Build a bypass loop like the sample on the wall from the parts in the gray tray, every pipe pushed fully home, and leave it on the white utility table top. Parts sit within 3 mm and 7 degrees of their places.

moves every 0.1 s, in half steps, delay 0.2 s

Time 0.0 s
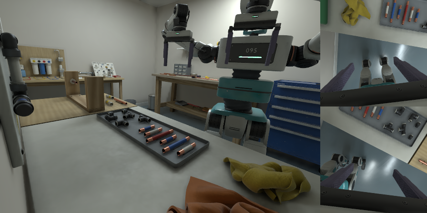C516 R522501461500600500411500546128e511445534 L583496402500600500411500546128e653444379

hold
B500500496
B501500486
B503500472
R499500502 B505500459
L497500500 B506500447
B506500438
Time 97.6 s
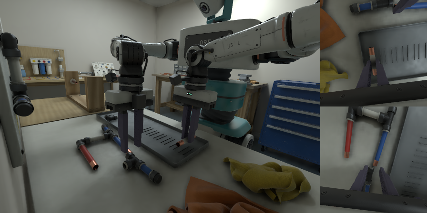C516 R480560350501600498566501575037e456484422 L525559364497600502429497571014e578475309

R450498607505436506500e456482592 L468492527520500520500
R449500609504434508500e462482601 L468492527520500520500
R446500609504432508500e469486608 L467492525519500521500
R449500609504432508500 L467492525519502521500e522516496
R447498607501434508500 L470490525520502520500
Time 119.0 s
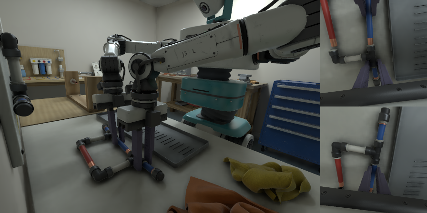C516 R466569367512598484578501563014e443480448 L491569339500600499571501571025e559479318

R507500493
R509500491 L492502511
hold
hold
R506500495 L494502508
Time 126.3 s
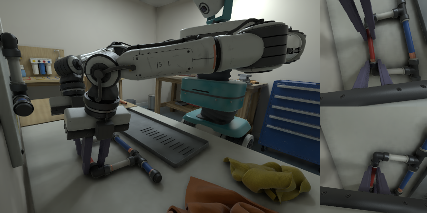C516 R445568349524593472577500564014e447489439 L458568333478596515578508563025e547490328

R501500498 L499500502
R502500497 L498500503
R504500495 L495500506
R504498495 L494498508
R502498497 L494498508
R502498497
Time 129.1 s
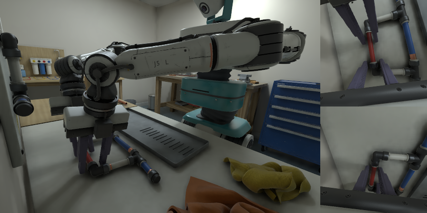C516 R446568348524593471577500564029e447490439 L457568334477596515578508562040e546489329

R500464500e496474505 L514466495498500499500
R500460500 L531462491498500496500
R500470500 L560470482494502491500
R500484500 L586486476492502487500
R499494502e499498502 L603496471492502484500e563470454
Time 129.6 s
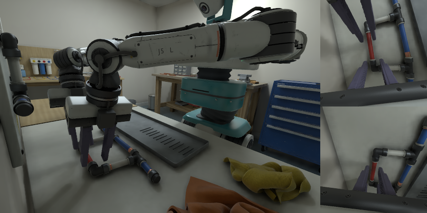C516 R445560348524593471577500564029e446485440 L463561333479597513578508562037e552483323

R499498509502500501509 L612502468490502483500e565472458
R495502531506500505500 L614504469488502482500e565474465
R491502557510498507500 L605502470490502483500
R487504587513496512500 L584502477493502485500
R481500608517494515500e482466563 L557500482495502489500
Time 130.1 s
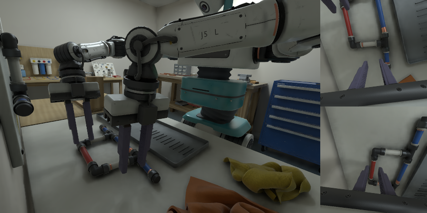C516 R445560353521594474577500564038e444483445 L492560324493600503580504560037e571476312

R480504619521494515500 L530500492
R479504618520494517500 L510500497500500497500
R481504612518494516500
R482502603517494515500
R487502579515496511500
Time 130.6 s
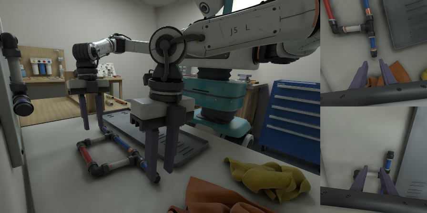C516 R440560383508599491574501568038e441476465 L502560321499600500580500559037e575475310

R491502550510498507500
R495502524
hold
R500500500503500500500
hold
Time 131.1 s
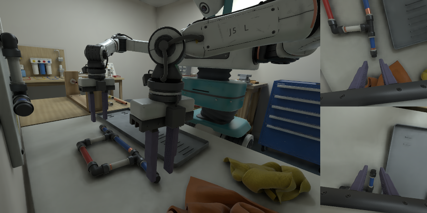C516 R437561399500600499572501570038e441474472 L502560321500600500580500559037e575475310

hold
R500508500500502500462 L504508501500500500463
R502518501 L506518502
R502530501500502500500 L506530502498502499500
R500536500 L504538501
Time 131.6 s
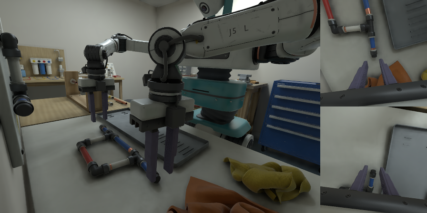C516 R437561399500600500572500569038e441475471 L503561321500600500580500559037e575475310

R500532500 L503532500
R500522500499500502500 L500522500
R501510498 L498510503
L495502506
R502500497 L492500511
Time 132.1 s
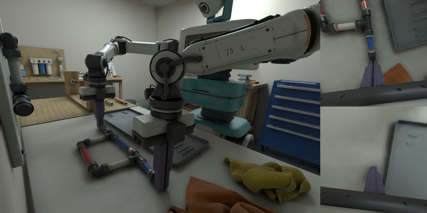C516 R437569399500600500573500569000e440478470 L504569321500600499581500559000e574479310

R504500495 L489500515
R504500495 L490500517500498500500
R504500495 L492500519500496500500
R506500495 L492500521502494501500
R510500493 L491500526503492502500
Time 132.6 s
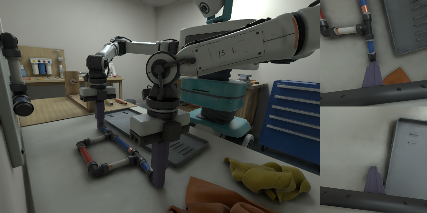C516 R438569398499600500573500568000e440478469 L502569324501600499580500560000e572479311

R513500489498502499500 L491500526503492502500
R517500487 L490500527503492502500
R519500487498502496500e500494493 L488500526503494502500
R519500487498502496500 L487500525
R518500486
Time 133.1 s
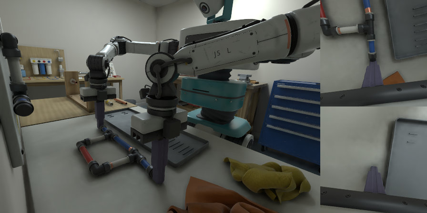C516 R438569398498600501574500567000e440478469 L502569327501600498575500566000e571479311

hold
L491500513503500502500
hold
hold
R506500492 L494500508
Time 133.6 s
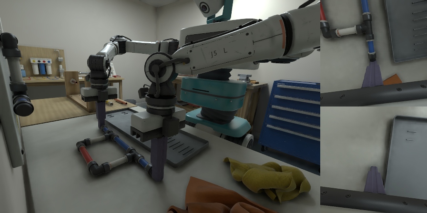C516 R439569398499600501575500566000e440477468 L501569328501600498574500567000e570479312

R504500495 L498500506
R501500498 L500500503
R499500502 L503500500
hold
L501500498
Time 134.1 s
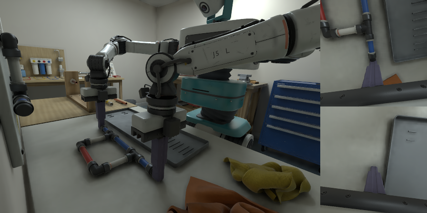C516 R439569398500600500575500567000e440477469 L502569328500600499575500567000e571479311

hold
L501500498
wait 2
R500480500 L500480500
R498458499 L497458500e506472499
R501438491 L486440505e491464506
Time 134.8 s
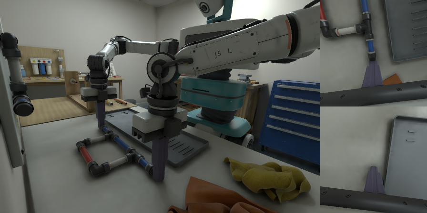C516 R439568398500600500575500566000e441477470 L502568328500600500575500567000e572479311

R503432475 L469432512
R505442452 L442440522
R508458431 L415458532
R507476421 L404478537
R508490424 L407490536
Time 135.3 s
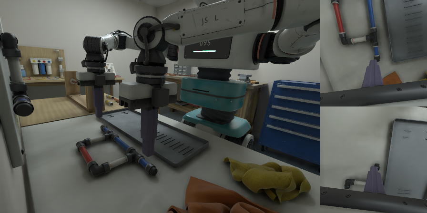C516 R440553390500600500575500566000e441472466 L492553332500600500575500567000e566472314

R507500443 L428498527e438504551
R504506464 L455506517
L480506508
R501502496 L494502501
L498500499
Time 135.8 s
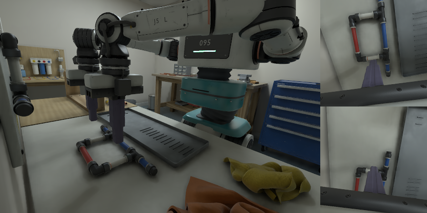C516 R441552375500600501575499566000e444471449 L473551340501600500575499567000e547474328

hold
hold
hold
R510508507500500500535 L515508503500500500535
R523518516e497498515 L531518508
R536528529e494500525 L551530512500502500500
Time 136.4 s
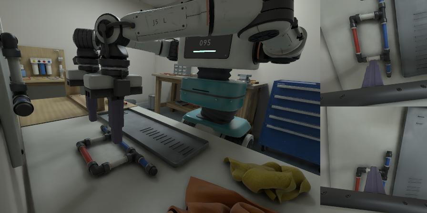C516 R442552375500600500575500566000e443472449 L474552340500600500575500567000e547474328

R543534536500498500500e493506527 L563536516500504500500
R538532533 L554530514
R526522522 L537520510
R515512511 L518510506
L506504502
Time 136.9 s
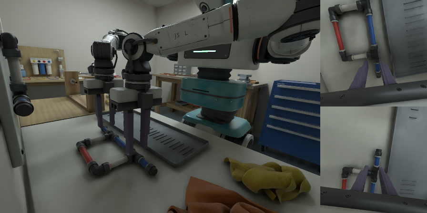C516 R451559383500600500574500567035e442473454 L487560343500600499576501565035e556475320

hold
hold
R500508500 L498508499
R500518500 L500518500500502500500
R498530499 L501530498
R497538500 L501538498
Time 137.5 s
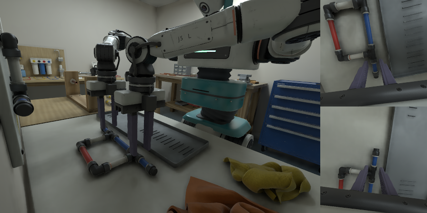C516 R452561383500600500574500567035e442474455 L488561343500600500576500565035e557476319

R500532500 L500532500
R500520500 L500520500
R500508500 L500510500
hold
hold
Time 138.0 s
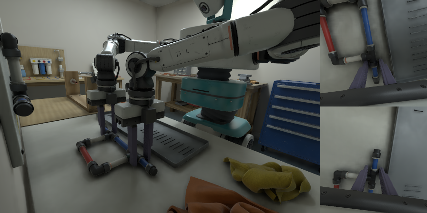C516 R452569383500600500574500567035e442477454 L488569343500600500576500565035e556480320

R500500500500500500465 L500498500500500500465
hold
hold
hold
hold
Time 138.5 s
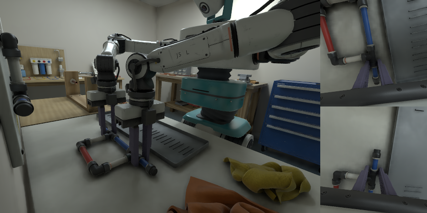C516 R452569383500600500574500567025e442478454 L488569343500600500576500565025e556481320

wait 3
R498500499 L498500499500498500500
R496500495 L497500498500496500500e497496500
R496500495 L495500496500496500500e496496502
R498500496 L495500496502496501500e497498500
R498500496
L498500499500498500500
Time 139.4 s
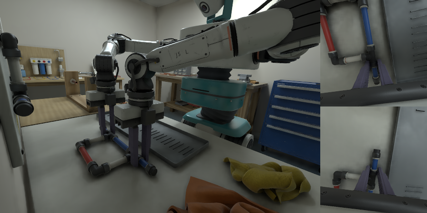C516 R451569383500600500574500567025e442478453 L488569343500600500575500566025e556480320

hold
R500500500
hold
hold
R500500500500502500500
hold
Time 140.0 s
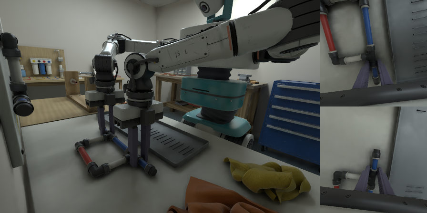C516 R451569383500600500574500567025e442478453 L488569342500600500574500567025e556480320

R500500500500502500500
hold
R500500500500502500500
hold
hold
hold
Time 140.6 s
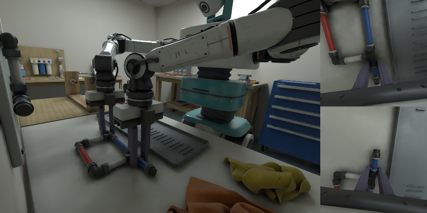C516 R451569383500600500575500566025e442478453 L488569342500600500574500567025e556480320

L500500500500502500500
hold
hold
hold
R500500500500502500512 L500500500500500500512
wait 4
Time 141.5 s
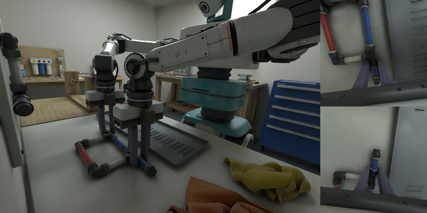C516 R451569383500600500575500566025e442478453 L488569342500600500574500567031e556480320

hold
hold
hold
R500490500 L500490500
R498476499500500500463 L497476500500500500463
R492458494 L487458498
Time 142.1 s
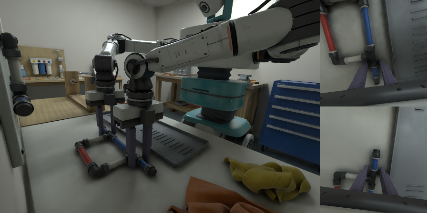C516 R451569383500600500576500565037e442477453 L488569342500600500574500567037e556480320

R481444486500498500500 L473444493
R464442471 L452442488
R454448462500498500500 L434448482
R459464468 L442464485
R471476479 L460476491
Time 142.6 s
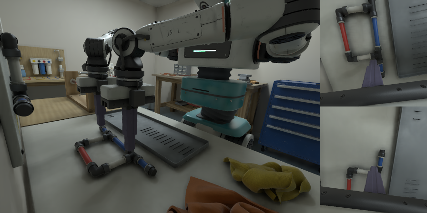C516 R444555377500600500575500566000e443472450 L477555340500600500574500567000e550475325

R485488489 L481488496
hold
hold
hold
hold
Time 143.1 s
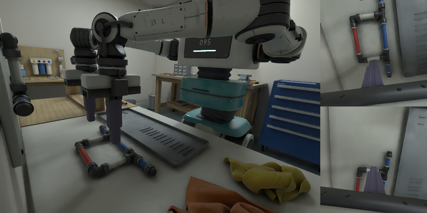C516 R440551374500600500575500567000e444472448 L472551339500600500575500567000e546475329

hold
L498500499
hold
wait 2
R506502485496498499535 L506504502503500502535
R514506463491498496500 L512508504505500504500e520494482
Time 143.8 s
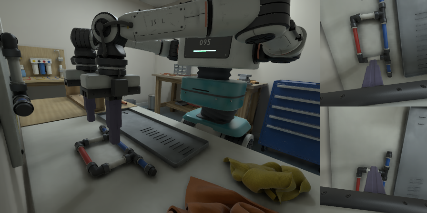C516 R440552374500600500575500566000e444472448 L472551338500600500574500567000e546475329

R527512436486498492500e509512470 L524514505509500509500e535498466
R539518412483498490500 L531518508512500511500
R545520400478498489500 L537520510513500512500
R546520395477498488500 L537520510515500513500
R544518398477498488500 L536520511515500511500
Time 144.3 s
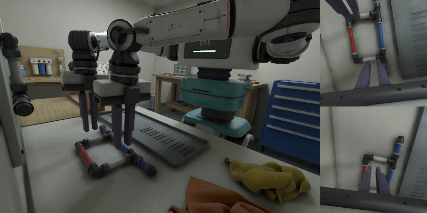C516 R447555358507599488574503568025e446475441 L478555340493600507574500567030e553475322

R542516404478498489500 L535518510513500509500
R532512429481500492500 L527514507511500508500
R520506455489500495500 L516508505506500505500
R508502479494500498500 L508504503503500502500
hold
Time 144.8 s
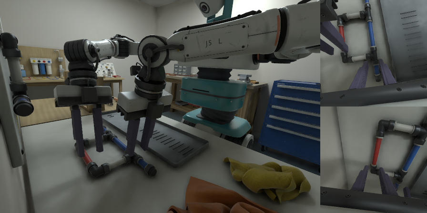C516 R457559334516594471573508568035e452484428 L486560342483597519574500567035e569480312

hold
hold
R500500500
R500502500
R500510500 L499508502
R499520502 L499518502
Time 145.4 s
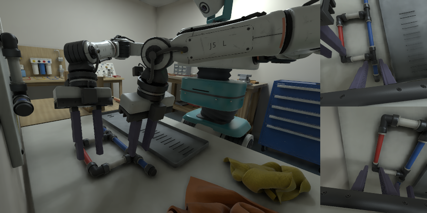C516 R458559332517594469573509567035e453485427 L487560343482597519574500567035e570481312

R499530502501498498500 L500532503
R500538500 L500538503
R500532500 L502532501
R499522502 L500520500e493502503
R500510500 L500512500e493500503
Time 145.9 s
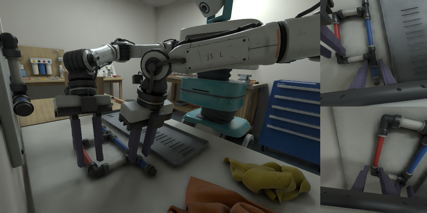C516 R458565332518594470573508568035e454488426 L487566343483597519574500567035e570484312

hold
L500500500500500500500
R500500500500500500465 L500500500500500500465
hold
hold
